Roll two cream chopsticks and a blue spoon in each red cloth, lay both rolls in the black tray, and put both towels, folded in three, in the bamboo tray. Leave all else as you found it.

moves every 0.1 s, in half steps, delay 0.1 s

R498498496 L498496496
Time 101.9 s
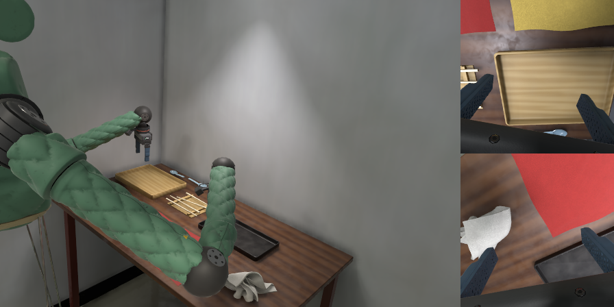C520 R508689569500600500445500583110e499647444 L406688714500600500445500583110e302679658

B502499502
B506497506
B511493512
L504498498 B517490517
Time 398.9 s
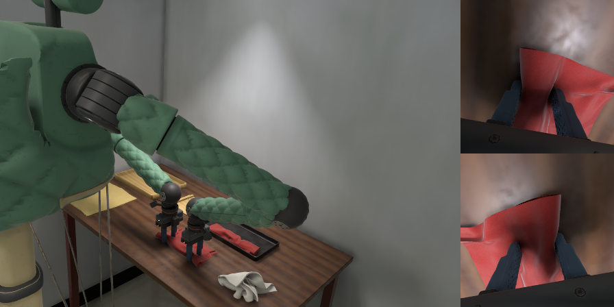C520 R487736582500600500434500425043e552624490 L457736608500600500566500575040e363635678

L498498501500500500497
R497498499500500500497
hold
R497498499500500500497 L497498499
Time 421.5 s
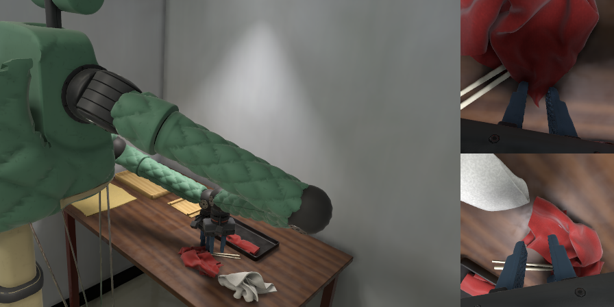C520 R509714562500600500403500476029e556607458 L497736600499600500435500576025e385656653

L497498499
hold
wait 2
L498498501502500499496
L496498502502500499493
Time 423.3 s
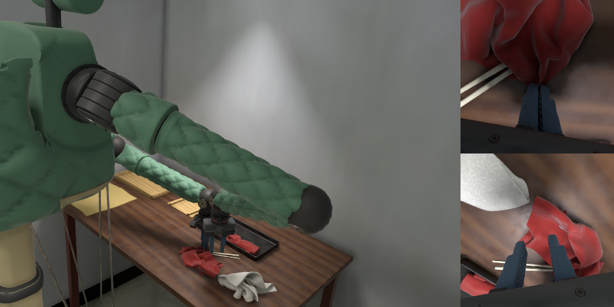C520 R509714562500600500403500476029e556606458 L496736601500600500435500576002e384655654

hold
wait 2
R498498501500506500500 L496494500
R500498504500512500500 L496490500500498500500
R501500506499518498500 L496484502500496500500
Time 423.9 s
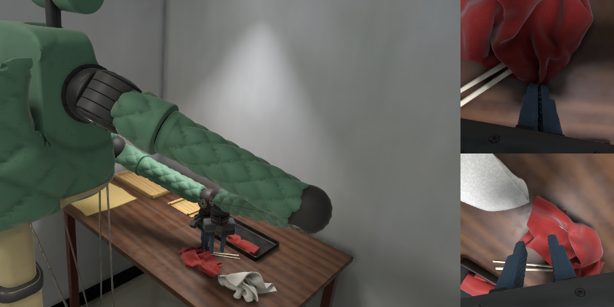C520 R509714562500600500402500478029e556607458 L496736601500600500435500576002e384655654

R501502506499524498500 L493482504500494500500
R502502508500526500500 L491482504500494500500
R503502510500526500497 L489482505500494500500
R502504508500528500500 L489482505500494500500
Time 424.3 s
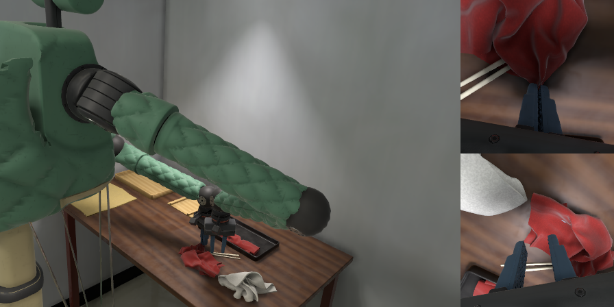C520 R510715564500600500400500495029e556609459 L495733602499600500432500573002e383655655

R502506508500526500500 L489482505500494500500
R503508510502526499500 L486482507500488500500
R501510511502526499500 L483484511500482500500
R499516512500526500500 L478486511500480500500
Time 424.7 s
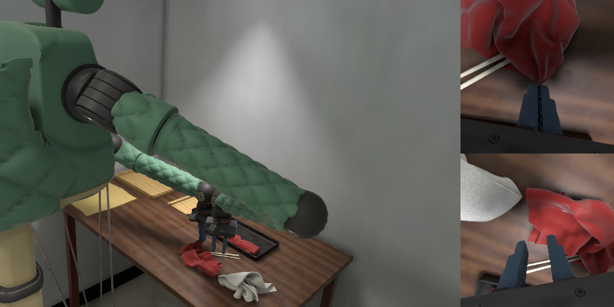C520 R511717566500600500401500516026e555611459 L493729603499600500427500568002e380654657

R500520513499526498500e497518521 L473486513500480500500
R500522513499526498500 L472486516500480500500
R500526513500526500500 L470486517502480499500e478498509
R500528513500524500500 L469488518502482499500
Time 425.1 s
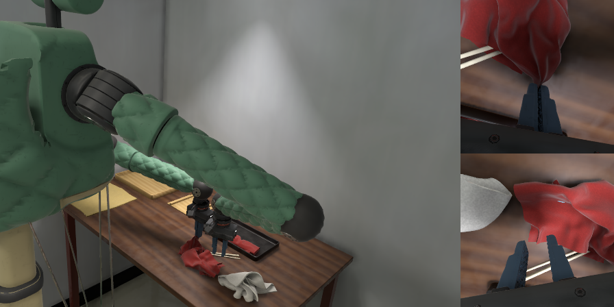C520 R511722569500600500406500535026e554615462 L488727606499600500417500556002e374656658

R497526513500520500500 L471488514500484500500
R498520510502516499500 L475492512500488500500
R497512508502512499500 L482492509500492500500
R497504504500506500500 L489496505
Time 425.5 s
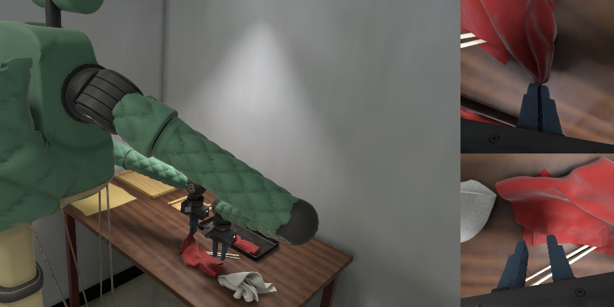C520 R512728572500600500413500549026e552620465 L482725610500600500411500546002e367655660

L495498503500498500500
hold
hold
L497496499
R498498501500502500500
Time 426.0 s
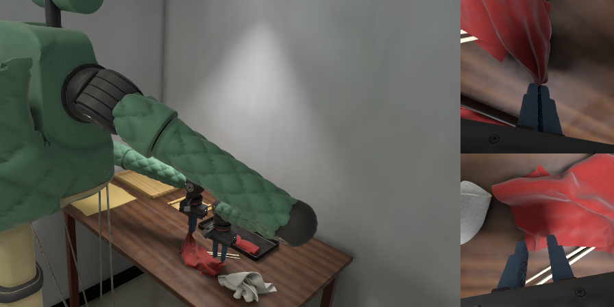C520 R512729572500600500414500552026e551621465 L481725610500600500410500544002e366656660

R502500504500504500500
R504502507500506500500
R503506510500510500500
R504510507499512498500
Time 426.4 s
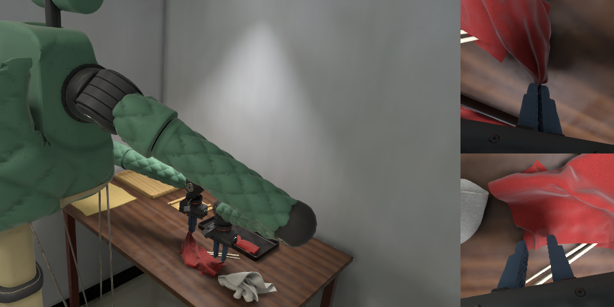C520 R513729573499600500416500555026e551621466 L481724610500600500410500544002e366656660

R503514505499512498500
R502516504500510500500
R498518501
R497518499502502499500
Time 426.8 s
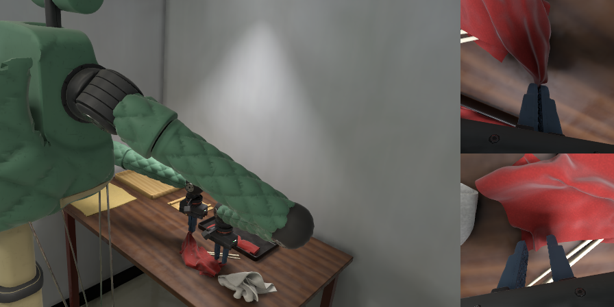C520 R514733574500600499421500561026e550624467 L481725610500600500410500544002e366656660

R497516499
R498508501500500500497
R496502502500500500509
hold
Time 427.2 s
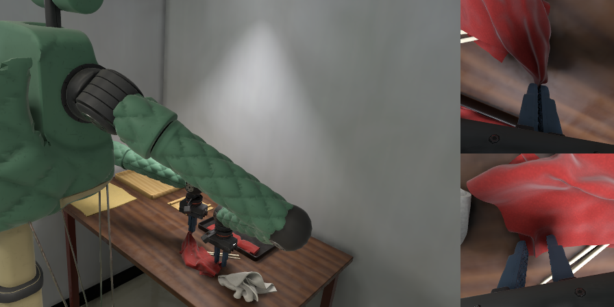C520 R513736574500600500421500562026e549625467 L481724610500600500410500544002e366656660

R497500499
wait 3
R497500499500500500497
hold
R496500502
